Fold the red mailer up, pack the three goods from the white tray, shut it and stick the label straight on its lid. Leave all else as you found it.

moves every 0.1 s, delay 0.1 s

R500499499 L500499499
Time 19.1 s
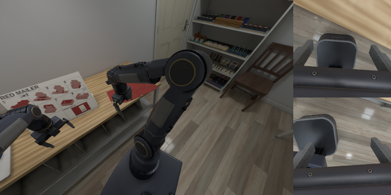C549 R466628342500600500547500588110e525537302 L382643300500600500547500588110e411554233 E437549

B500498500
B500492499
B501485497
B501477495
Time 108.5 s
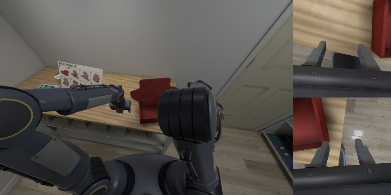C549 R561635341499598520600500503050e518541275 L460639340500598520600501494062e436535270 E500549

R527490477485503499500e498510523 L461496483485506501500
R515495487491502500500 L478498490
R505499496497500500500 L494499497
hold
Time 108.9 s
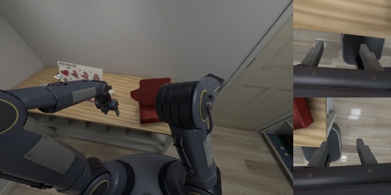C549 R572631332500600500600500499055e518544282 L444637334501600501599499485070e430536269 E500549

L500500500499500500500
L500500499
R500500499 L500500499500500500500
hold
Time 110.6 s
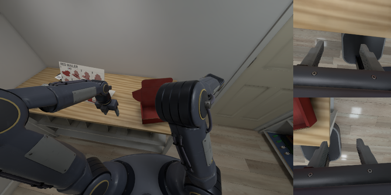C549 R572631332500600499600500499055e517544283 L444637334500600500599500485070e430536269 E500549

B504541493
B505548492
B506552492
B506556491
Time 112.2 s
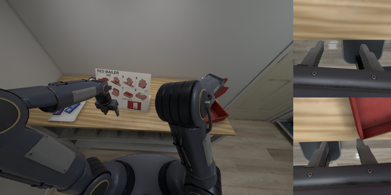C549 R572631332501600499600499499055e519544283 L444637334501600500599499485070e431536269 E500549

B507560491
B506553492
B505550492
B504543493
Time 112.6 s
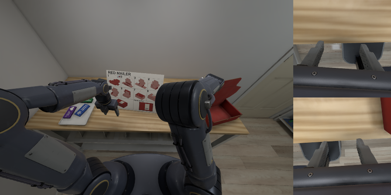C549 R572631332500600499600500499055e518544283 L444637334501600500599499485070e430536269 E500549

B504537494
B504531495
B503525496
B502518498
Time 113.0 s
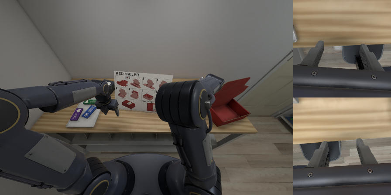C549 R572631332501600499600499499055e518544283 L444637334501600500599499485070e431536269 E500549

B501511499
hold
hold
hold
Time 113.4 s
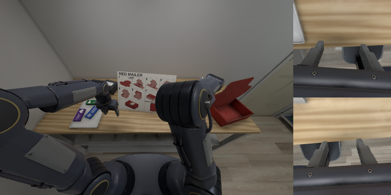C549 R572631332501600499600499499055e518544283 L444637334501600500599499485070e431536269 E500549

hold
L496499500
L479499505500502500500
L461499510500505500500
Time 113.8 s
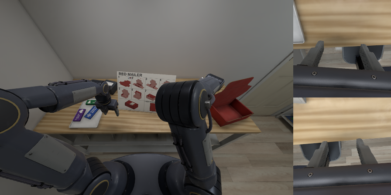C549 R572631332500600499600500499055e518544283 L444637334500600500599500485070e430536269 E500549

L452500512500506500500
L450500513500506500503
L451500514500505501500
L451501516501505501500
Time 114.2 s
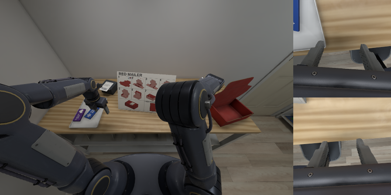C549 R572631332500600500600500499055e518544283 L425637339501600500597499478070e428537273 E500549

L454503519501506500500
L455505522500506501500
L458508524500506501500
L461513525501505501500
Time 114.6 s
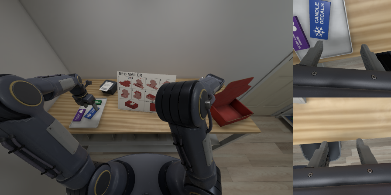C549 R572631332500600500600500499055e518544283 L404639348501600500595499469073e426541284 E500549

L472526518501504500500
L486535510
L495525503
L499509500
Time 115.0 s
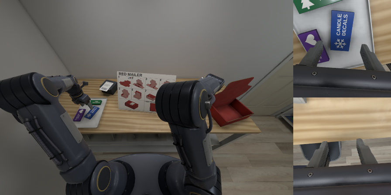C549 R572631332500600500600500499055e518544283 L392650356501600500593499464073e421549297 E500549

hold
hold
hold
hold
L501498499
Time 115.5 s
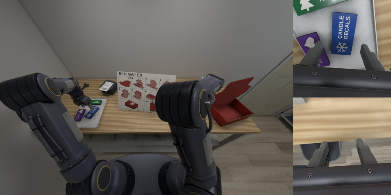C549 R572631332500600499600500499055e518544283 L391652356500600500593500464073e421550298 E500549

L502498500
hold
L501499499
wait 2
L501516499
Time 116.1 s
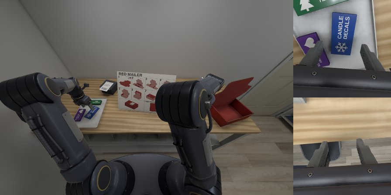C549 R572631332500600499600500499055e518544283 L392652356500600500593500464073e421550298 E500549

L501531500
L500529499
L500518499
L501513499
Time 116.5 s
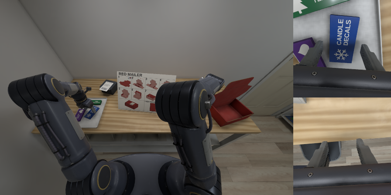C549 R572631332500600499600500499055e518544283 L392662356500600500593500464073e420554302 E500549

L501512499
L501507499
hold
L500499499
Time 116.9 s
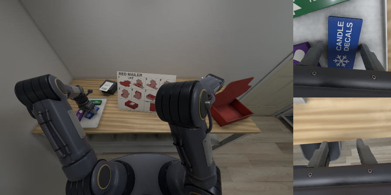C549 R572631332500600499600500499055e518544283 L392667357500600500593500464073e419556304 E500549

L500499499500500501495
hold
L501499499500500500495
hold
L501499499500500500495
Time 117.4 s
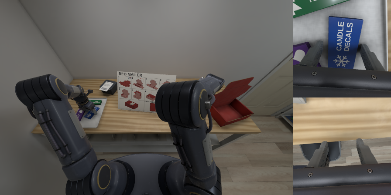C549 R572631332500600499600500499055e518544283 L391667357500600500593500464068e419556304 E500549

hold
L501499499500500500495
hold
L500499499500500500495
L500499499500500500495
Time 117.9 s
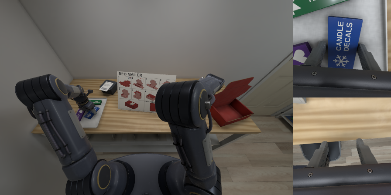C549 R572631332500600499600500499055e518544283 L392667356500600500593500464063e419556304 E500549

L500499499500500500495
L501499500500500500495
L501499500500500500495
hold
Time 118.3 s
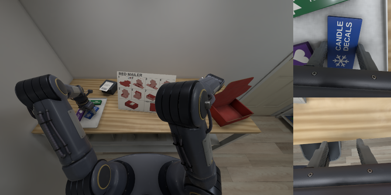C549 R572631332500600499600500499055e518544283 L391667357500600500593500464056e419556304 E500549

L501499499501501500495
L500499499501501500504
L500492499500500500500e505498500
L501481499e507493495
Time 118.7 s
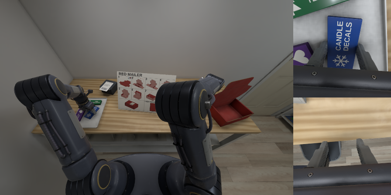C549 R572631332500600499600500499055e518544283 L392667357500600500593500463055e419556304 E500549

L501472499
L500470499
L500477499
L500489499
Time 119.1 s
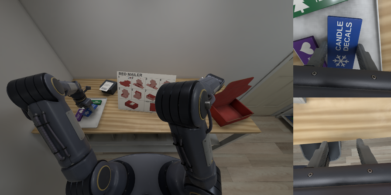C549 R572631332500600499600500499055e518544283 L392657357500600500593500463055e421552300 E500549

L501497499
hold
hold
L503478498500494500500
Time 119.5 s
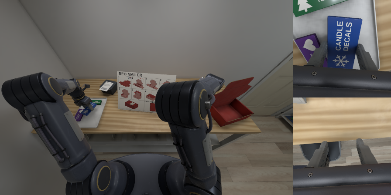C549 R572631332500600499600500499055e518544283 L392654356500600500593500463055e422551299 E500549

L509459495500489500500
L523465486500487500500
L537483477500487500500
L544493474500487500500
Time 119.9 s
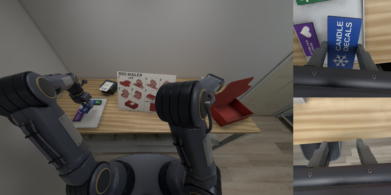C549 R572631332500600499600500499055e518544283 L398642353500600500598500479055e425545291 E500549

L547497474499487500500
L548498476499488500500
L550498478500488500500
L550498482500488500500
